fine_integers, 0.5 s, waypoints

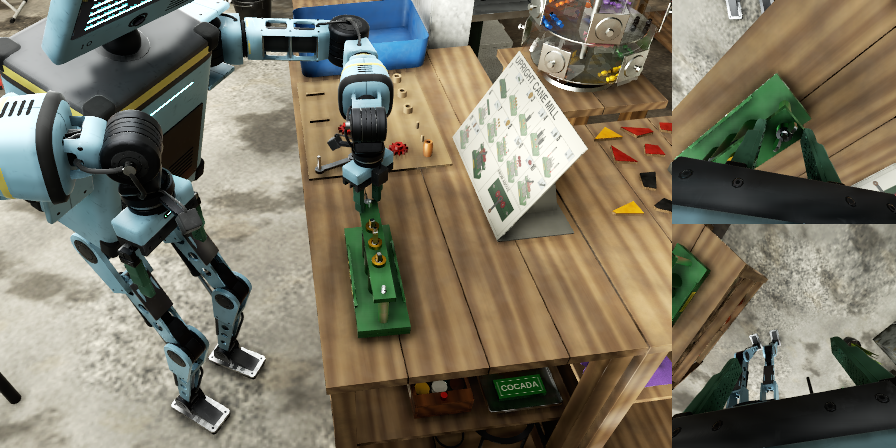R 408 -303 389, 0 0 -100, 0 -100 0, 110. L 496 181 138, 0 0 -100, 32 95 0, 44. Base. Camera 901 -670 1012, -35 61 -71, 88 47 -4
40752,-30300,38949,-31411,5,-2,11000,49597,18120,13807,5131,30978,-32,4360,0,0,0

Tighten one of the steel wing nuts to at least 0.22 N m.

40752,-30298,38950,-31412,4,-2,11000,49590,18317,13834,-12035,28921,-45,4360,11,0,1
